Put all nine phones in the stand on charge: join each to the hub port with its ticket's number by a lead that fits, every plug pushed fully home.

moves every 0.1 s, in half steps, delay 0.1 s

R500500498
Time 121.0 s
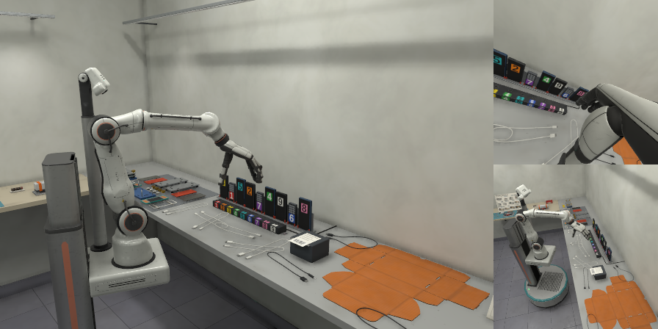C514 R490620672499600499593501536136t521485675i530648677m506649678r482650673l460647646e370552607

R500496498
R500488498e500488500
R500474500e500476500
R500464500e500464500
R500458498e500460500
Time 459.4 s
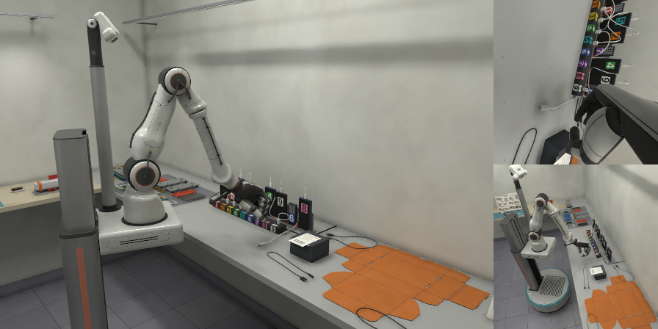C514 R519659649567566467518528594004t524548655i525585657m509562605r486557594l469555584e433510620

R511508494516498512500
R511508494516496512500
R514508496514494514500
R513510494512494514500
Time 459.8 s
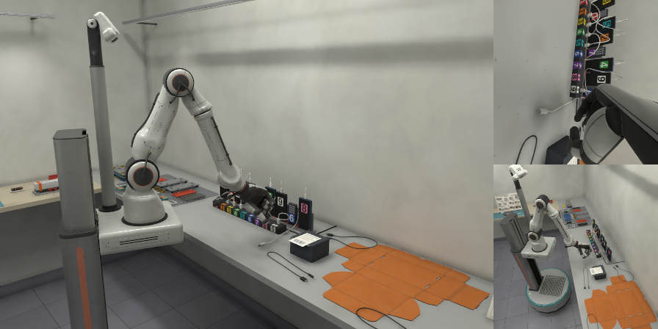C514 R522662648562575477514518597004t524548655i525585657m509562605r486557594l469555584e437511616

R514510496512494514500
R512510496512492514500
R512508496510488515500
R512508496508486515500
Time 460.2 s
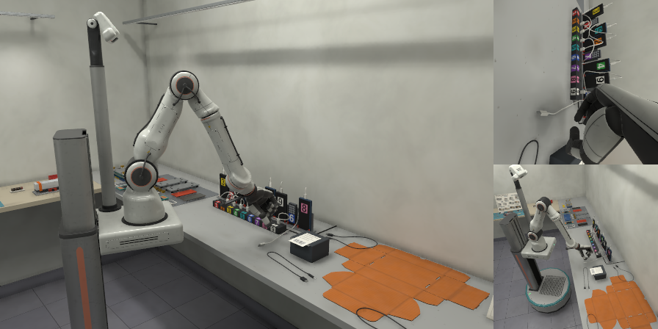C514 R524664648554583487507510599004t524548655i525585657m509562605r486557594l469555584e443513613

R512510496505484517500
R512510496503482518500
R512510498501480518500
R510510498497476519500i501500500
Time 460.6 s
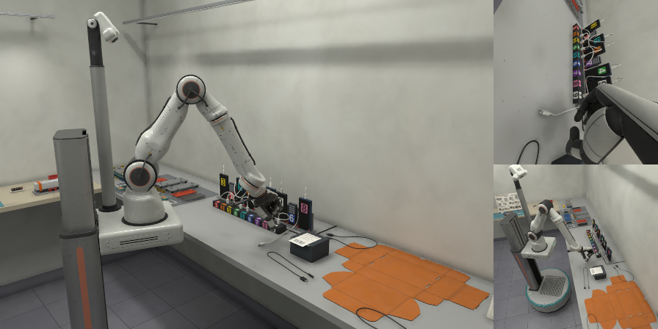C514 R527667648544590497493507600004t524548655i525585657m509562605r486557594l469555584e450517611

R510508498491472520500
R510508500487468520500
R511510502481466521500
R509512503473464519500i499500500
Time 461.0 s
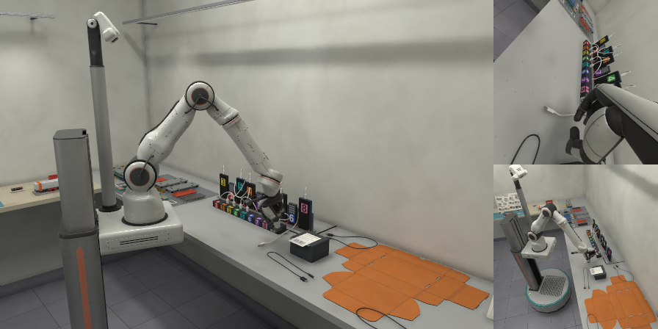C514 R528669649531595499469511595004t524548655i526585657m508562605r486557594l469555584e457522611

R507510505468462515500
R505508505464464514500
R505506505465470512500
R503504506469476507500
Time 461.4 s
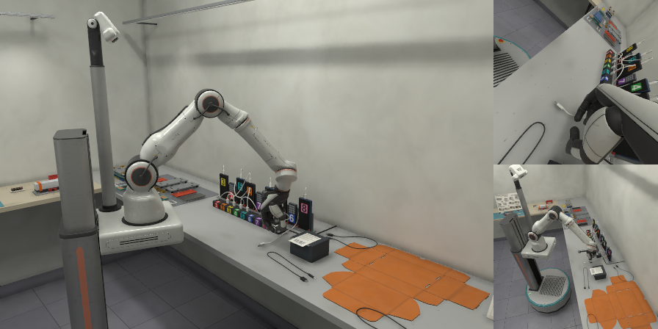C514 R530672648522596483443527578004t524548655i526585657m508562605r486557594l469555584e464530618

R499504504476482504500
R499502504484488502500
R498500502492494501500
R498498500496496499500
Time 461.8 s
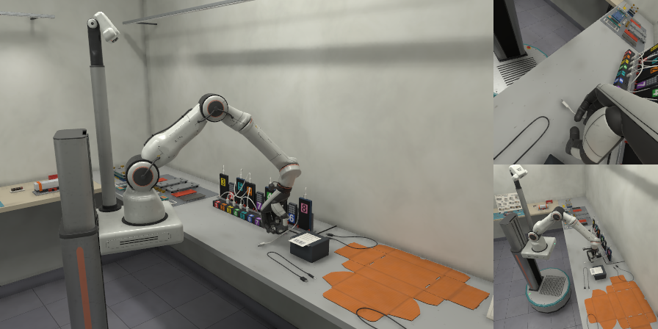C514 R531673648522593470433536565004t524548655i526585657m508562605r486557594l469555584e467534624

hold
R498498500500500500500
hold
hold
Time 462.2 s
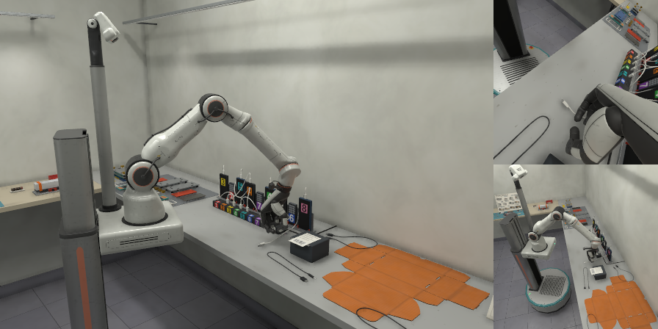C514 R530673648522593469433537564004t524548655i526585657m508562605r486557594l469555584e467535625

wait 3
R498500500
hold
hold
R498498498
hold
R498496498
R500482498
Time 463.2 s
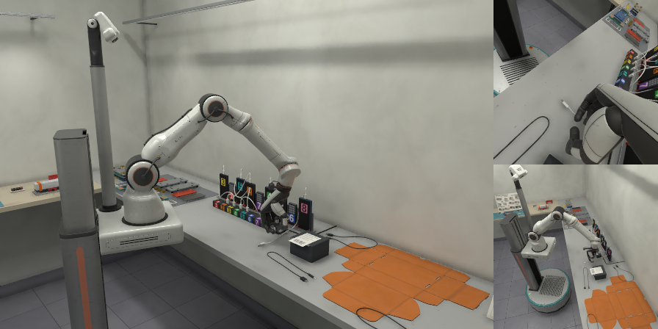C514 R530673648522593469433537564004t524548655i526585657m508562605r486557594l469555584e467535625

R502466498500504500500
R510460496502514502500
R517464495507528505500
R529474491509538509500
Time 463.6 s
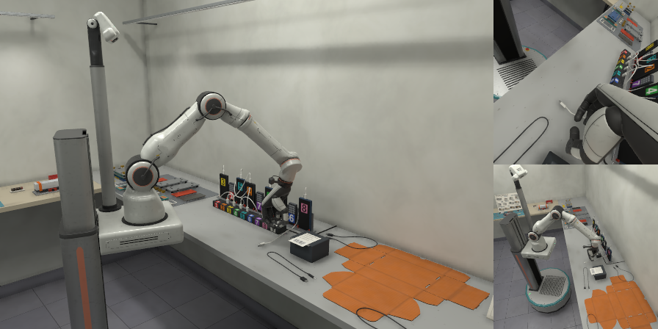C514 R532666648519593469437536569004t524548655i526585657m508562605r486557594l469555584e465532624

R537482488512544512500
R542484485512548514500
R544484485512548514500
R546484485515548516500
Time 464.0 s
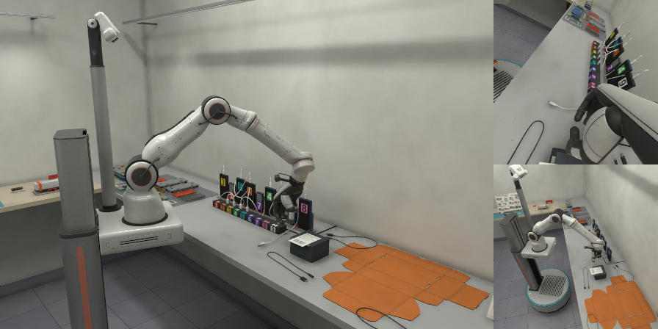C514 R539662646500596474462525589004t524548655i526585657m508562605r486557594l469555584e470536619

R546486483517546518500
R548486482517544518500
R546486483517540520500
R538486486515532518500
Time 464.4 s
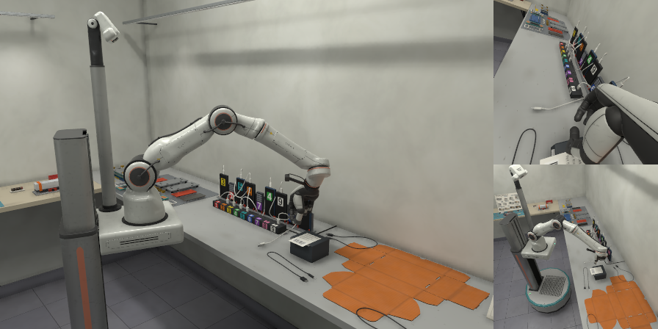C514 R549659644480597488492510599004t524548655i526585657m508562605r486557594l469555584e477544611

R532490487515524516500
R523492492512516512500
R513496494507510507500
R506498497503506504500
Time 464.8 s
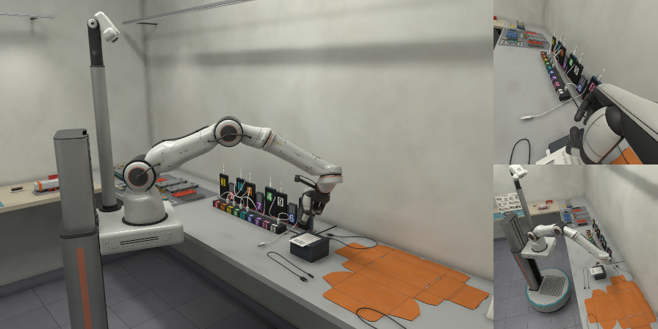C514 R555657642468595502508501600004t524548655i526585657m508562605r486557594l469555584e483554606

R500498500
hold
hold
hold
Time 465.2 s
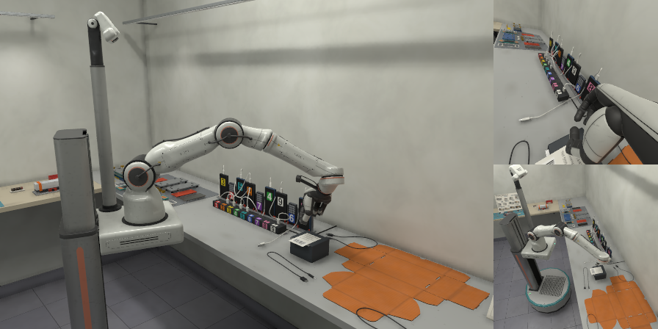C514 R555657642467594503510500600004t524548655i526585657m508562605r486557594l469555584e483555605

hold
B497502500
B487507500
B473515500
B461521500
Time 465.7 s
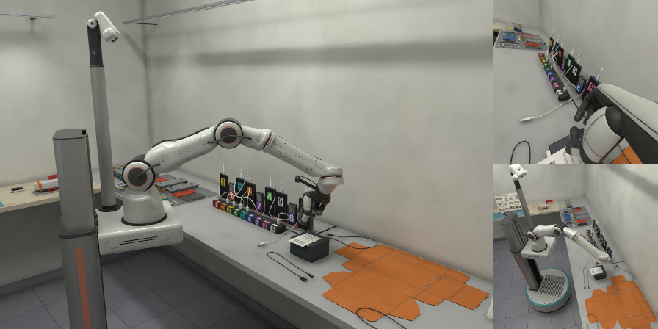C514 R553658643467594503510500600004t524548655i526585657m508562605r486557594l469555584e481555605

B454525500
B452526501
B456524501
B464520500
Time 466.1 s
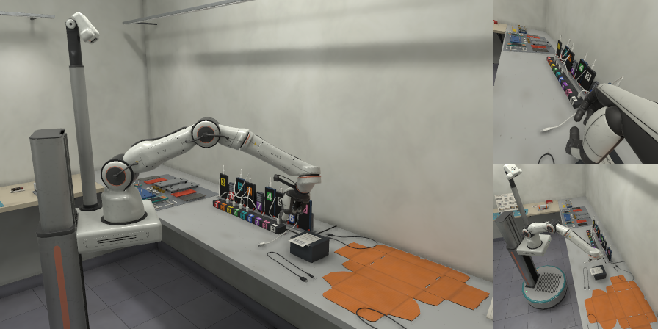C514 R531657646467594503510500600004t524548655i526585657m508562605r486557594l469555584e460555608

B477513500
B490505500
hold
hold
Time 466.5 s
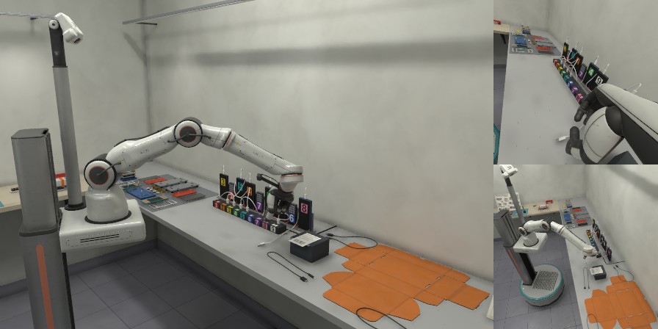C514 R519657648468595503510500600004t524548655i526585657m508562605r486557594l469555584e447555610

hold
hold
R496510501
R495526505
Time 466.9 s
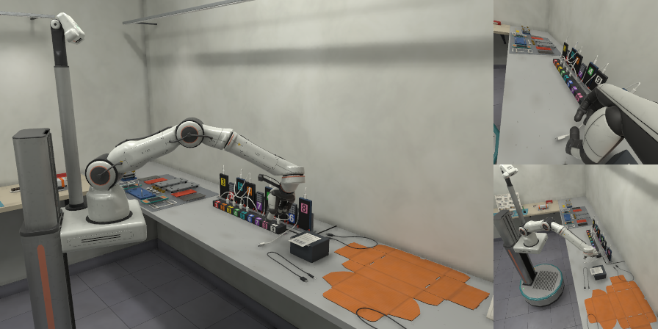C514 R520657647467594503510500600004t524548655i526585657m508562605r486557594l469555584e448555610

R493544507
R491552509
R491554507
R493548507
